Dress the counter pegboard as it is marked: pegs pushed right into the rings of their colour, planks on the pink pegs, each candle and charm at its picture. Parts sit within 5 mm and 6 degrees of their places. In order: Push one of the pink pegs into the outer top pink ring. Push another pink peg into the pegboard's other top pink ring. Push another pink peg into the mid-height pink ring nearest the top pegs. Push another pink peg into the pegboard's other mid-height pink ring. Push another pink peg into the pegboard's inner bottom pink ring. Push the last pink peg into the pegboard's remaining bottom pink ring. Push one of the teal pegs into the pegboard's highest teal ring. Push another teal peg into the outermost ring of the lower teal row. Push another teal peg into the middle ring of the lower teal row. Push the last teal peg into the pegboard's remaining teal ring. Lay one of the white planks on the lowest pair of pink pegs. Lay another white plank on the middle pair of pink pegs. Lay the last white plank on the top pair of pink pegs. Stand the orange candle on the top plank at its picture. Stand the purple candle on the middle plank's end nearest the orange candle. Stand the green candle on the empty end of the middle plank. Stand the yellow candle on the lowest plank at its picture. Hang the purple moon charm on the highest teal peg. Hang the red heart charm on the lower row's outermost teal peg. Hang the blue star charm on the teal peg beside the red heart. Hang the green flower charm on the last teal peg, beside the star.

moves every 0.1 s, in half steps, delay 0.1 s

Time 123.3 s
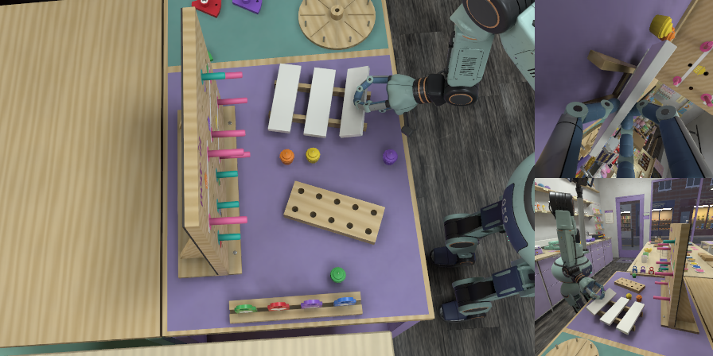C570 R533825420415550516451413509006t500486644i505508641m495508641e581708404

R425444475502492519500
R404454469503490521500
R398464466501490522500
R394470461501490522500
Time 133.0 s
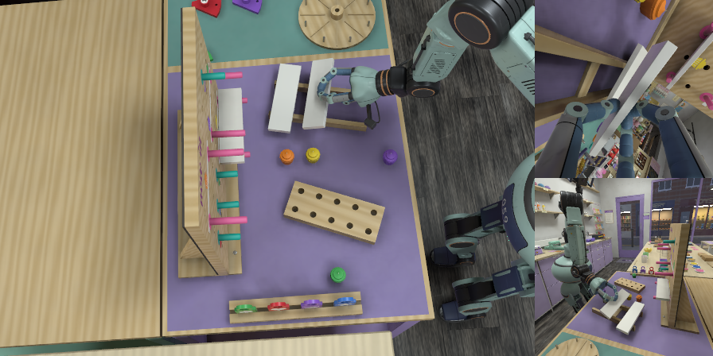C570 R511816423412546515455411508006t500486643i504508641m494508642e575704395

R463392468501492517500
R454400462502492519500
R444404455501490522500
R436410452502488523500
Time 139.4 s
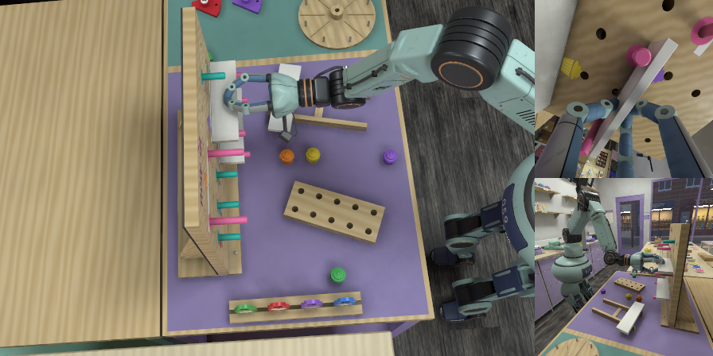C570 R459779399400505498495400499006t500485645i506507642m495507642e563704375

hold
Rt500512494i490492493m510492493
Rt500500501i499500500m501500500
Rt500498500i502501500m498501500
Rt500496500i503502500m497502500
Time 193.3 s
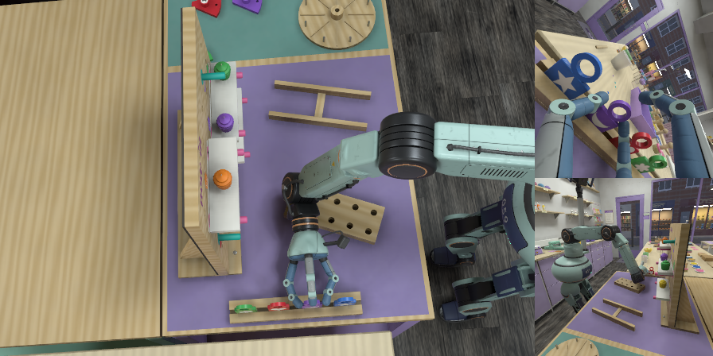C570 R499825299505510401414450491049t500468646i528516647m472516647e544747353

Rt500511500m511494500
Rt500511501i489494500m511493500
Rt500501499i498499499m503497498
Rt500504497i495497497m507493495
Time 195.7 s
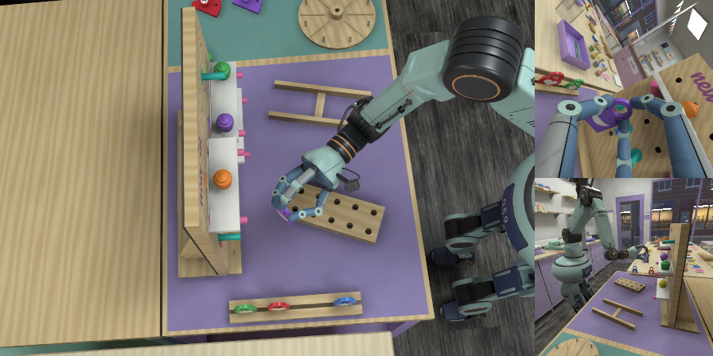C570 R486780342425510435440450562028t500475646i516509645m481512646e564697366

R478450600501548502500
R479450602498548501500i496495498
R479448602498546501500t500511496i496496498
R479450602500544500500
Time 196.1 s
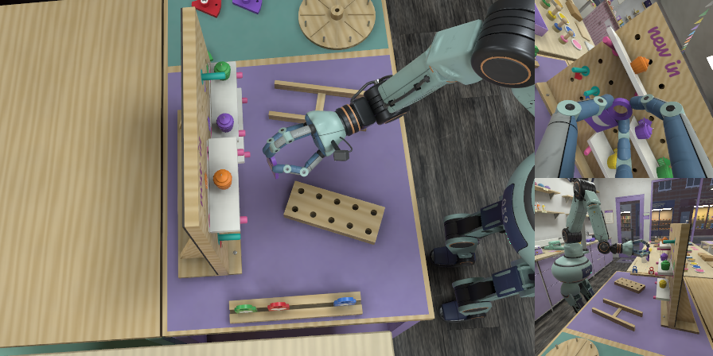C570 R482769365407509465466450579028t500475646i516509644m481511646e573687367

R475448604500542500500
R473448603501538502500
R468452594501526502500
R463458583500512500500
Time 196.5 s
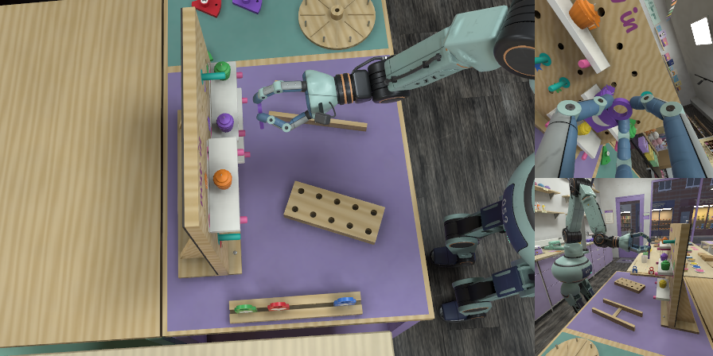C570 R477758389401509493490449586028t500475646i516509645m481511646e580681367

R460472556
R461484529t500510496i499497499m507490495
R472492511t500511496i498496499m509489495
R486498502t500508497i500499500m505491497
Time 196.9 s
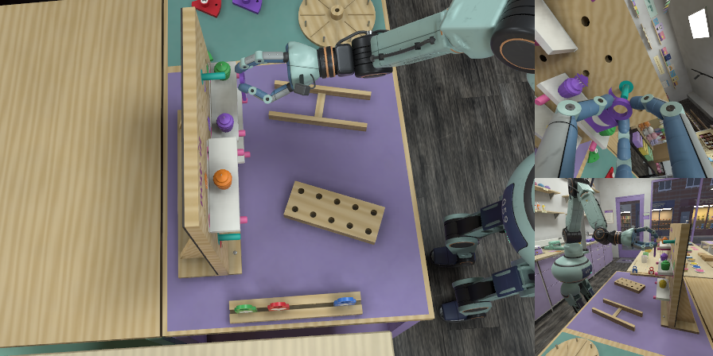C570 R469753400401509496492450586028t500475646i516509645m480511646e580682370

hold
Rt500509497
hold
hold
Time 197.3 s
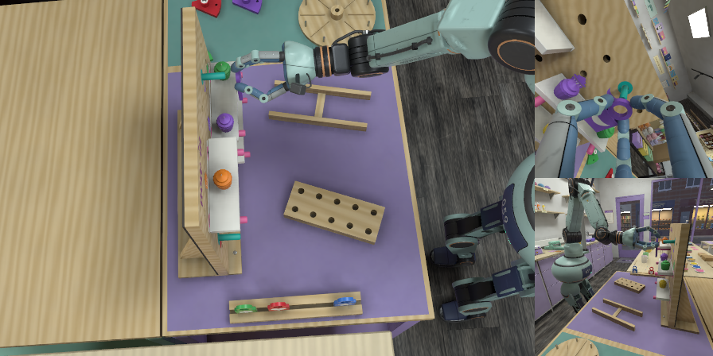C570 R468753400401509496492450586029t500475646i517509645m480511646e579683370

hold
R482498499502502499500
R467496500
R466498498502502499500
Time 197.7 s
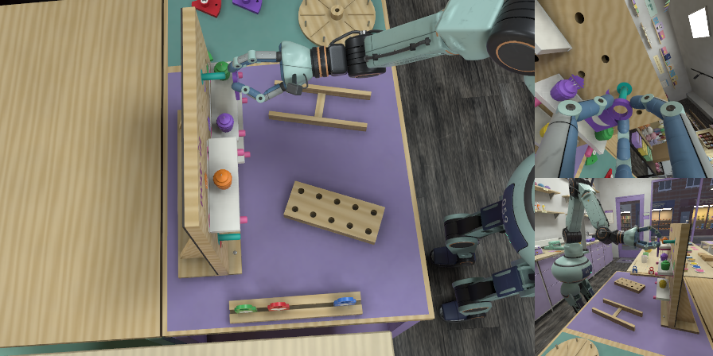C570 R465752400401510497493449586029t500475646i517509645m479511646e578683370

R471500498m507491496
R471500498
R471502500
R478504499
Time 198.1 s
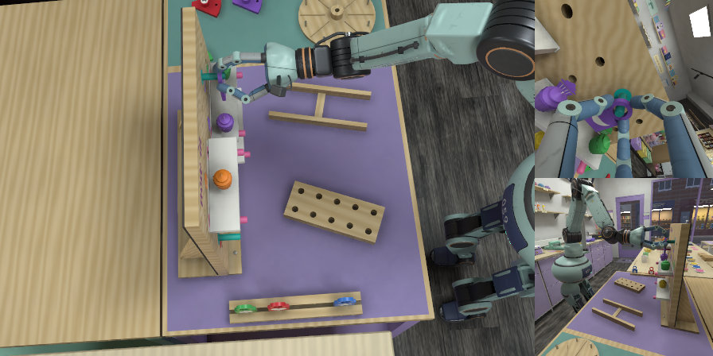C570 R458752399401510498493448585029t500475646i517509645m479511646e574687369

R484504499
hold
hold
hold
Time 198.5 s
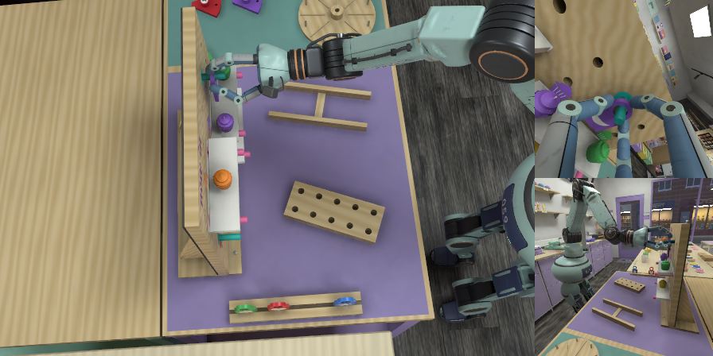C570 R455753399401510498493449585029t500475646i517509645m479511646e573688369

Rt500504498m504495498
Rt500501500i499500500m501500500
Rt500498500i502501500m498501500
Rt500496500i504502500m496502500
Rt500493500i509505501m493504500
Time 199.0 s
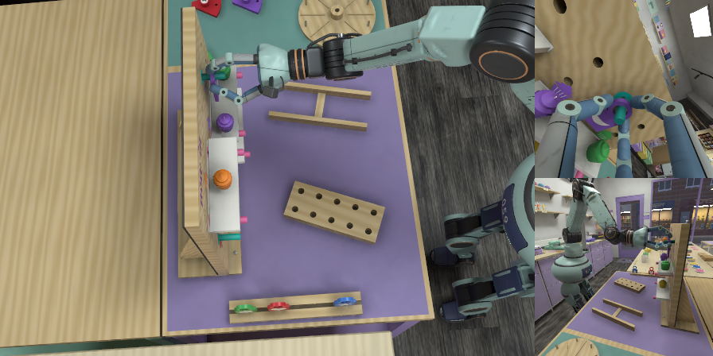C570 R455753399401510498493449585032t500474646i518509645m478513647e573688369

Rt500492500i509506501m493504500
Rt500496500i507505501m496503500
Ri504503501
R500498500
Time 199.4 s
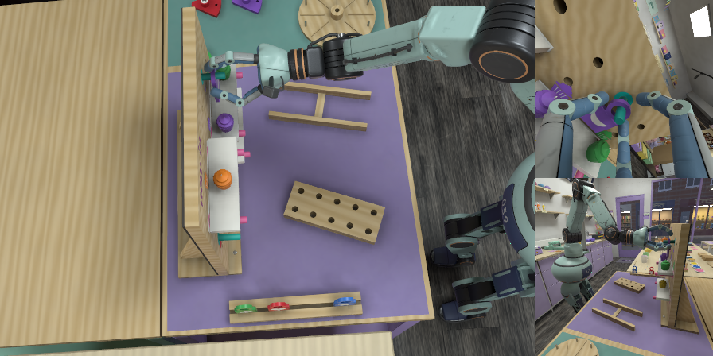C570 R456753399401510498493449585048t500466646i526515646m472516647e573688369

R500494500t500501501
R500492500
hold
hold
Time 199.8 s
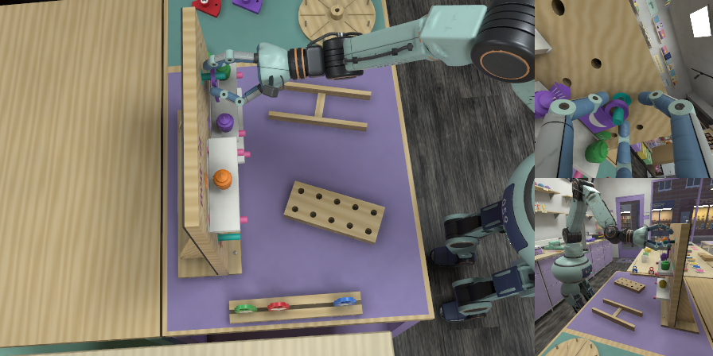C570 R456752399401510498493448585049t500467647i528516647m472516647e574687369

hold
R522500501
R547502498t500499500i501501500
R562518478
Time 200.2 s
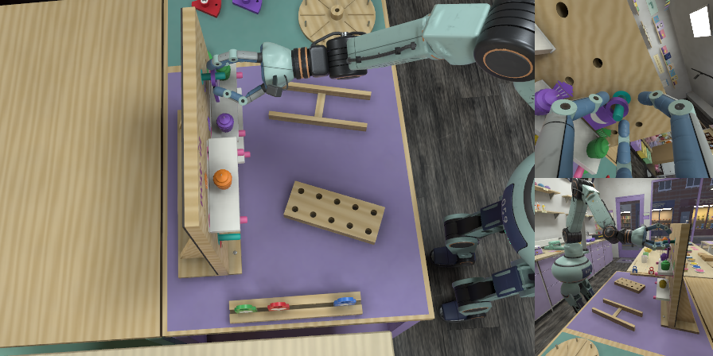C570 R461752399401510498493449585049t500467647i528516647m472516647e576685369

R564540453500496500500
R555558433500480500500
R542568423501462497500
R534576421501450497500
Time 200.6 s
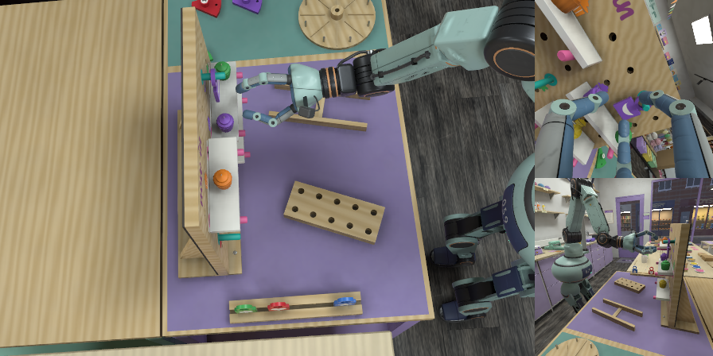C570 R473763385402511484481448583050t500467647i528517647m472516647e576685369

R531580420501446497500
R525578420503446497500
R520578418503446497500
R516578420501446497500
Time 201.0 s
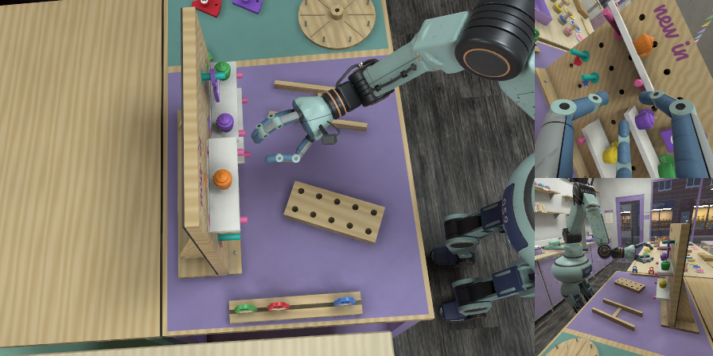C570 R478778369413513452453448571050t500467647i528517647m472516647e570694374

R512578422501446497500
R509578419503446497500
R506576418503448497500
R503576417503448497500
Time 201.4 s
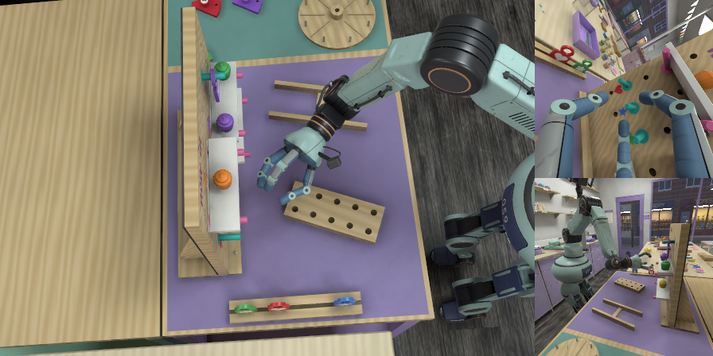C570 R481795351438515423428448547050t500467647i528517647m472516647e560709376

R501576411503448497500
R499574408501450497500
R499572403501450497500
R498560406503456497500
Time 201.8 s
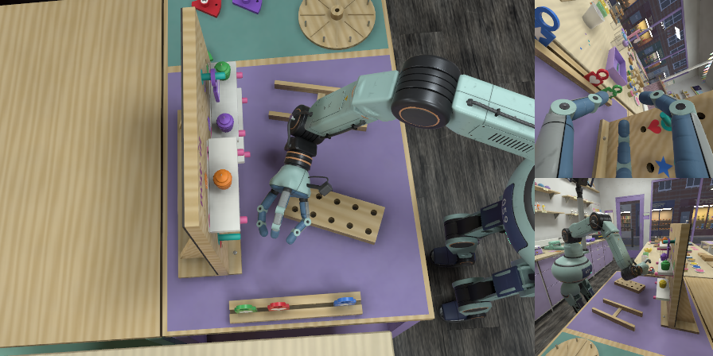C570 R482811330473517405415450515050t500467647i528517647m472516647e550730371

R497548411501464497500
R497534427502474499500
R499522445502484499500
R499508470500492500500
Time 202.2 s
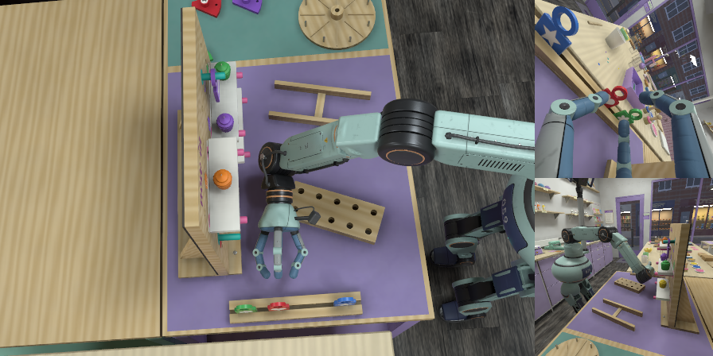C570 R482820313498519402413451493050t500467647i528517647m472516647e545748361

R499504489
R499500498
hold
hold
R500500500
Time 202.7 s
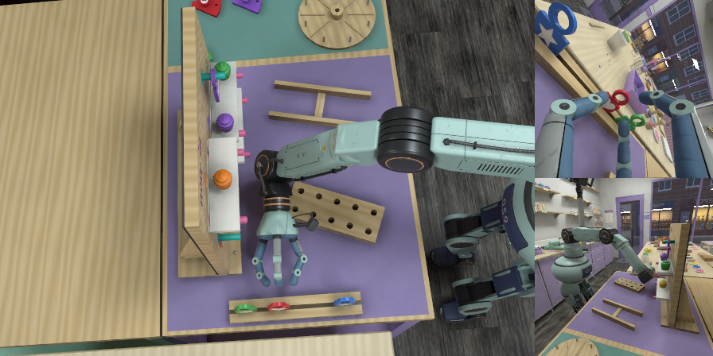C570 R482821310500519402413451491050t500467647i528517647m472516647e544751358

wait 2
R498506486
R497510470
R496512462500502500500
R496510462
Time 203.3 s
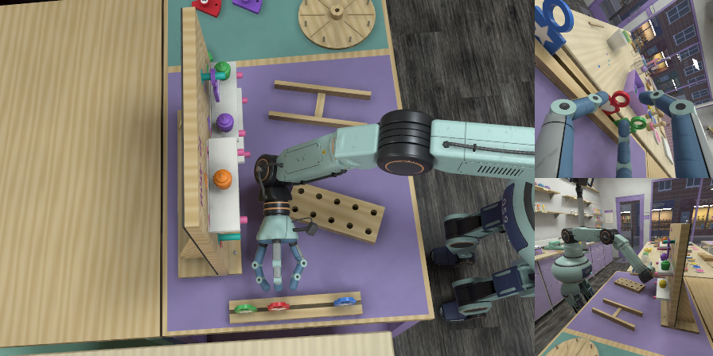C570 R482822307500519402413451491050t500467647i528517647m472516647e544752356

R498508463
R500504467
R500502480
hold
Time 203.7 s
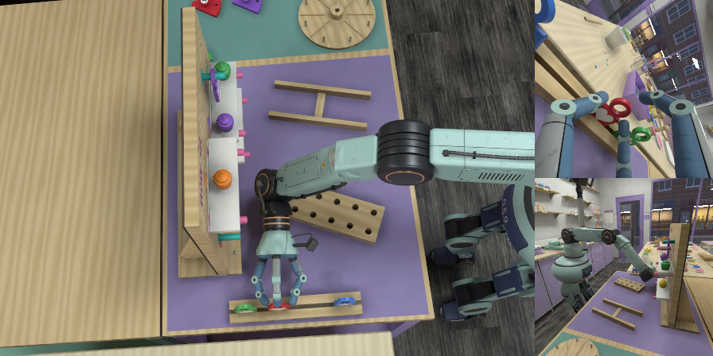C570 R481824299499519402413451492050t500467647i528517647m472516647e543752352

hold
Rt500513500i490494500m510494500
Rm511494500
Rt500513500i489494500m511494500
Rt500502499i495497499m502498499
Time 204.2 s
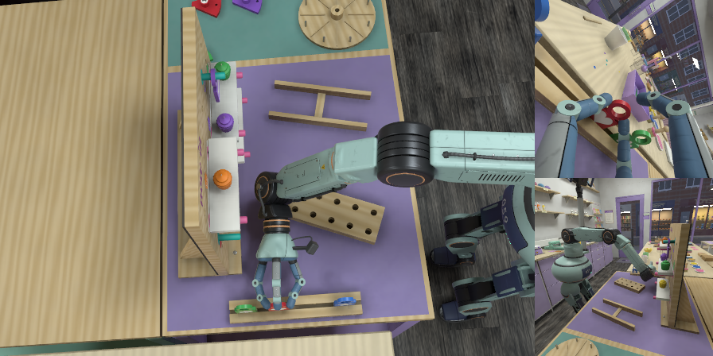C570 R481824298499519402413451492036t500475647i523513647m477513647e543752351

Rt500505497i496498497m505495496
Rt500509495i493496495m511491493
Ri493496496m512491494
Rt500508497i496498498m509492496
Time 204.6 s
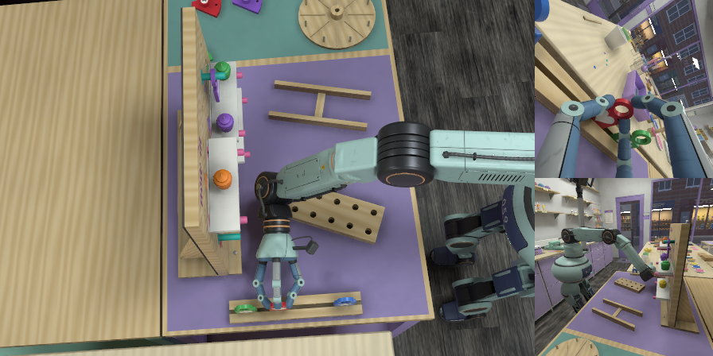C570 R481824298499519402413451492028t500477646i517510645m480513646e543752351

Rt500507497
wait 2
R500480500500502500500
R500458500497504499500
R500450504492514497500
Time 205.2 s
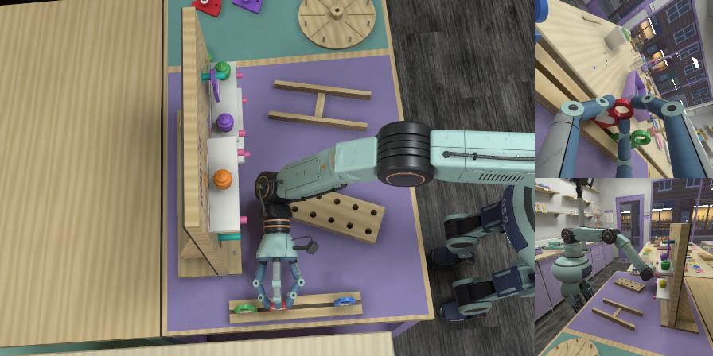C570 R481823298498519402413451492029t500477646i517510645m480513646e543750351

R498456510486526493500
R494460516483538492500m508491496
R492468521482544491500
R493474528485548491500
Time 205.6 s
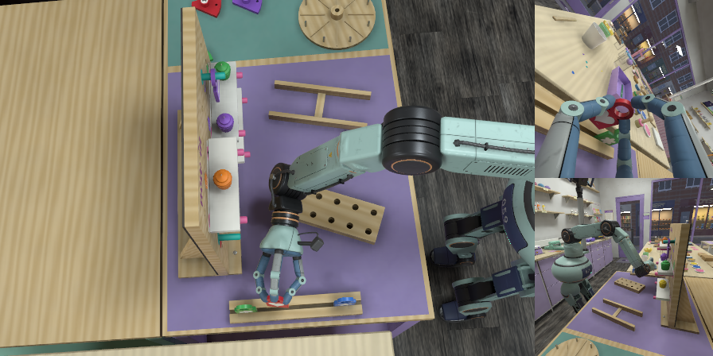C570 R479811301476509403412456518029t500477646i517510645m479513646e545735353

R493478532490550492500
R495480533493550490500
R498482534498550490500
R501484535503550492500
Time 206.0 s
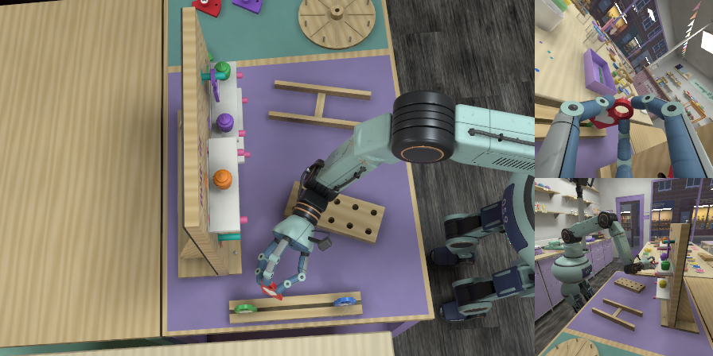C570 R477807307446505416421463549029t500477646i517510645m479513646e547726353

R502482537506552493500t500508497m509490495
R502482539510552493500t500509496i495498498m511490494
R503482540513550494500t500510496i493497498m512489494
R501480541515550495500t500511496m513488493
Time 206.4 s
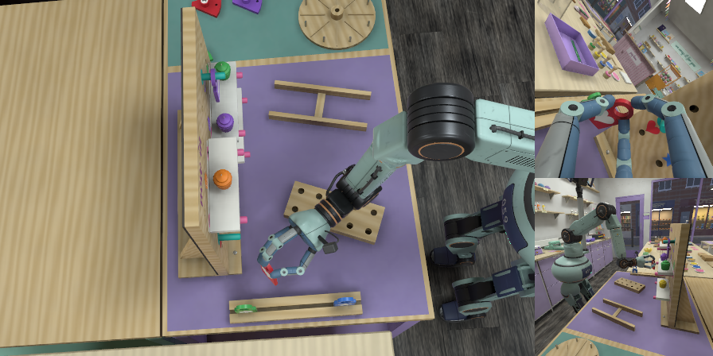C570 R477803318416513447446464576028t500477646i517510645m479512646e553710347

R499480540518550496500
R492478535519548498500
R484480527518542501500
R473488517512532503500
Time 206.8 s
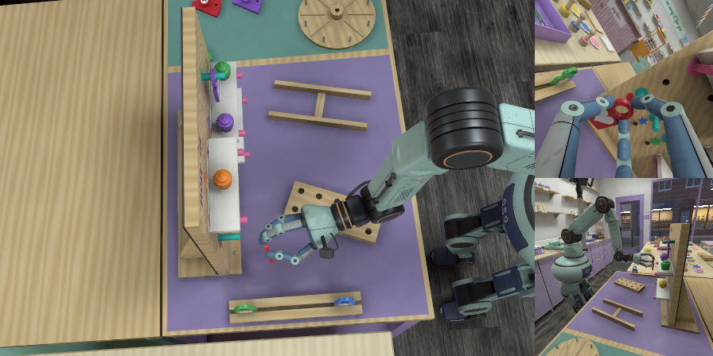C570 R477799327404520482474454585028t500478646i517510645m479512646e557702338

R466492507506524504500
R472496502503514503500t500509496i496498498m511490494
R486498498t500510495i494497497m512489493
R495500498t500508497i498499499m509491495
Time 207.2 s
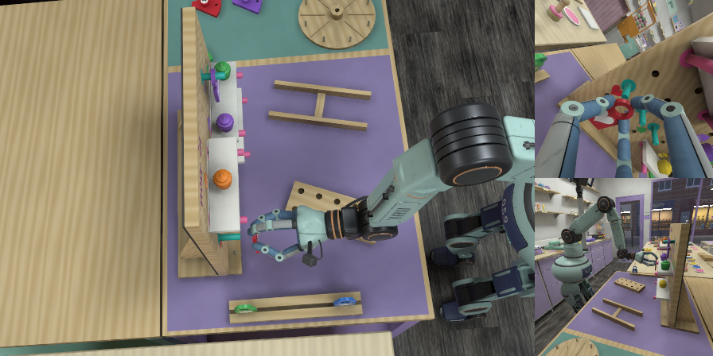C570 R471798330402519497488450586028t500477646i517510645m479512646e557703334

hold
hold
hold
hold
R484498499502502504500
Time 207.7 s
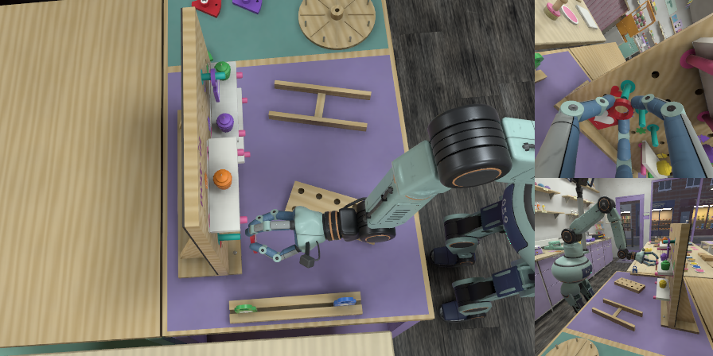C570 R471798330402518497488450586029t500477646i517510645m479512646e557703334

R468498497503504505500
R463500497i499499500
R469500499
R471500500
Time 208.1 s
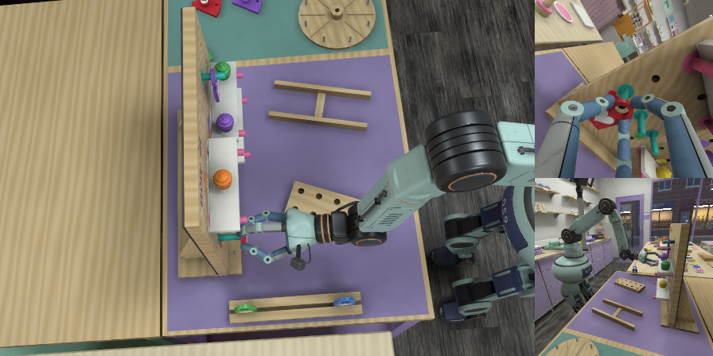C570 R464797329401516499491448585029t500477646i517510645m479512646e555706333

R472502497
R477504497
R484504499
hold
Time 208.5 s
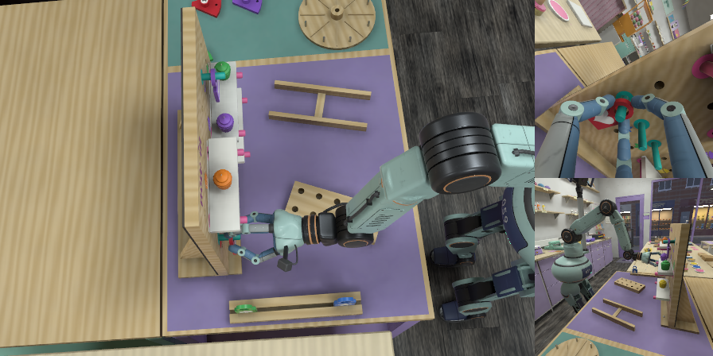C570 R459798329401516499491448585029t500477646i518510646m479512646e554708333

hold
hold
Rt500504499i499500500m505495498
Rt500501500i499500500m501500500
Rt500498500i502501500m498501500
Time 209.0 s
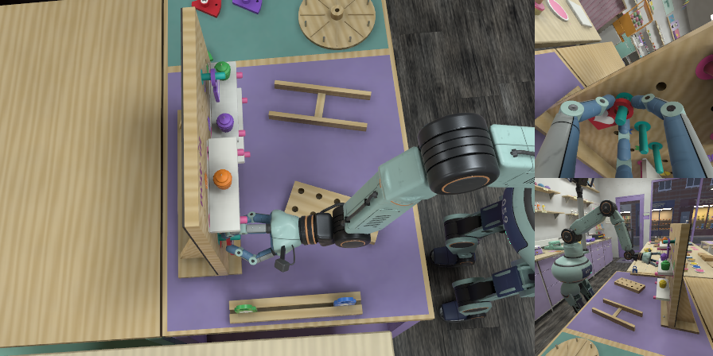C570 R458798329401516499491448585029t500477647i518510646m479512646e554709333

Rt500496500i504502500m496502500
Rt500491499i509505500m492504499
Rt500491500i509505501m492504500
Rt500495500m496502500
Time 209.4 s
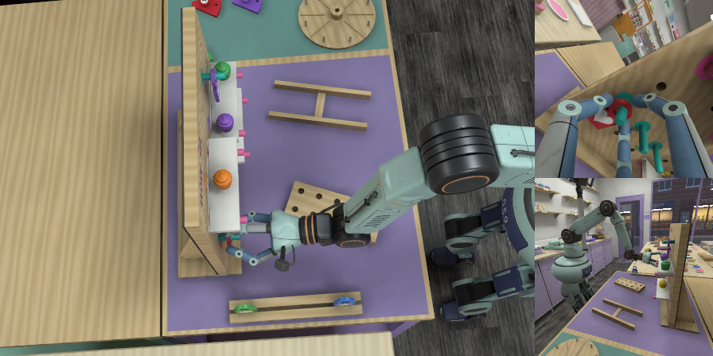C570 R458798329401516499491448585038t500472647i521512646m476515646e554708333

hold
R500498500
R500492500
R500492500
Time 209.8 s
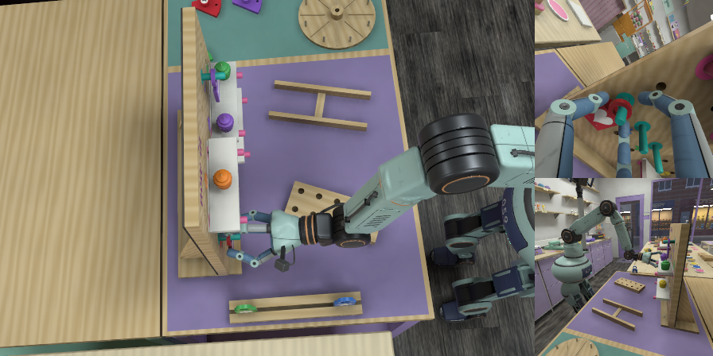C570 R458798329401516499491448585049t500467647i527516647m471517646e554708333

hold
hold
R525498502
R550500503502498499500i501501500
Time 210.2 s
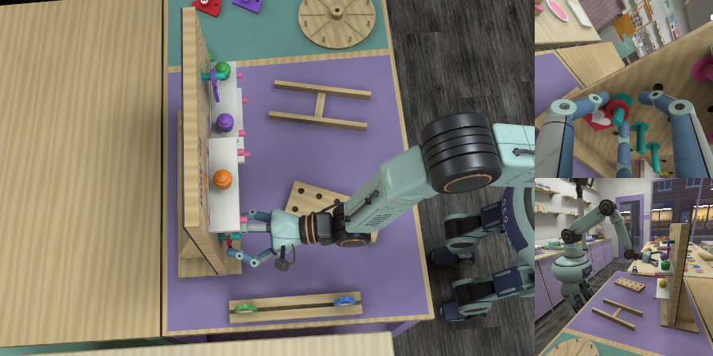C570 R459797329401516499491448585049t500467647i528516647m472517646e555707333

R562506505504482498500
R562514505504464498500
R555522505500454500500
R547532502496448502500
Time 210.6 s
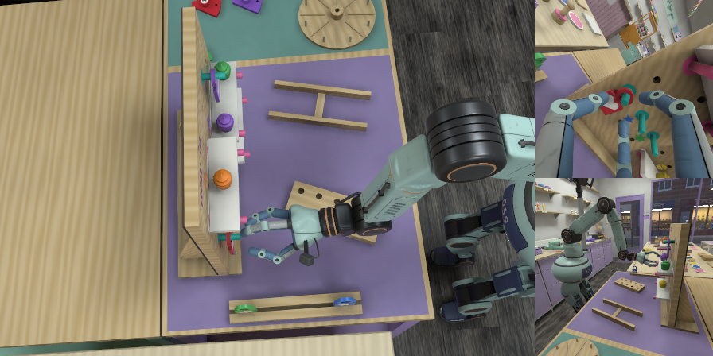C570 R472799329403517482476447581050t500467647i528517647m472517646e555705342

R546536499494446501500
R549536497494446501500
R556536498492444502500
R560534497489446501500
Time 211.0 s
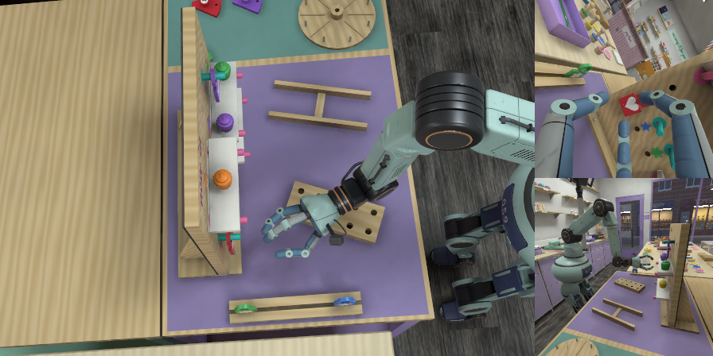C570 R482805328415515450450449570050t500467647i528517647m472517646e553711354

R566534494491446500500
R568534490491446500500
R569532488493444499500
R570530485496444500500
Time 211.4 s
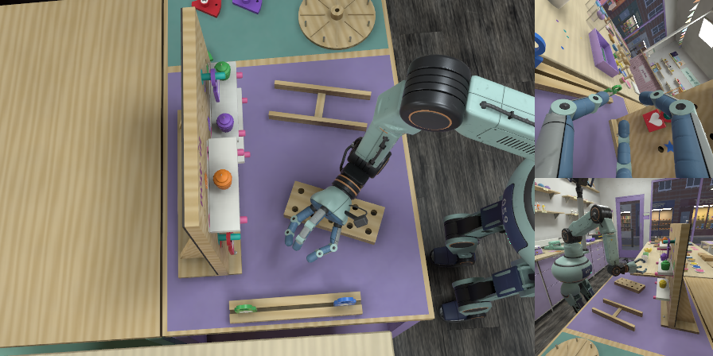C570 R496812325440510420426453549050t500467647i528517647m472517646e551721366

R568528480498446501500
R562526476498446501500
R548524471501448502500
R536520468502454504500
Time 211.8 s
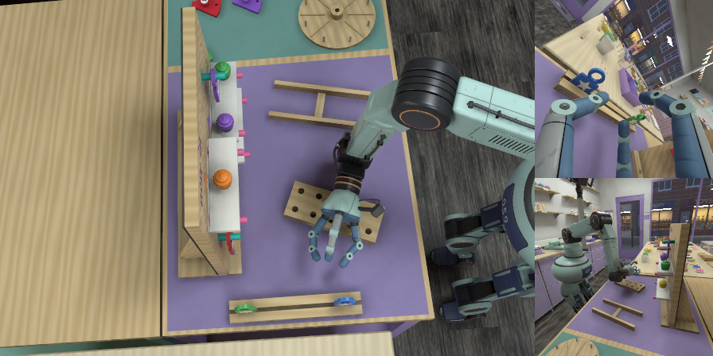C570 R513818319481508402412454513050t500467647i528517647m472517646e549732368

R522514470503464505500
R510508478503476505500
R504504485502488504500
R500502491501496502500
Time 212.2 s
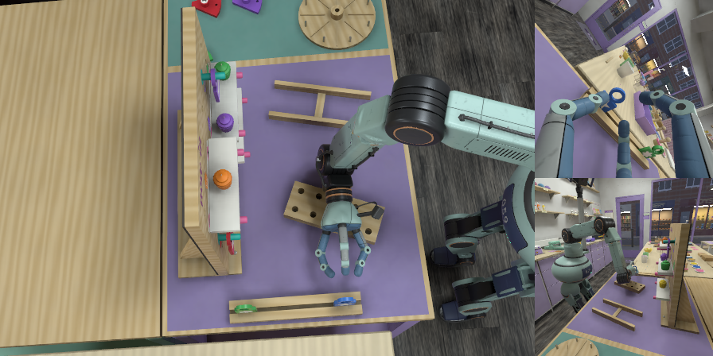C570 R518821314503510401413451492050t500467647i528517647m472517646e547735365

hold
hold
hold
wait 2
R500506485
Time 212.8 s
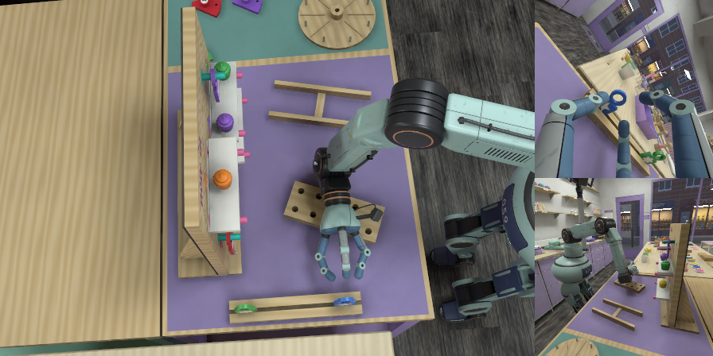C570 R518821313505510401414450491050t500467647i528517647m472517646e547736364

R498512468
R499512461
R499512461
R501508460
